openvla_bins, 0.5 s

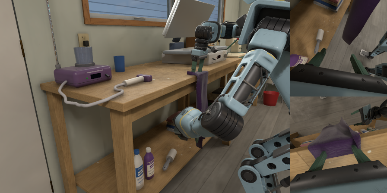R 291 -144 1107, -7 93 37, -62 24 -74, 80. L 238 230 1069, 32 57 76, 89 11 -45, 78. Camera 1064, -4 -96 -28

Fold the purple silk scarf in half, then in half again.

128 128 128 128 128 128 185 128 128 128 128 128 128 181
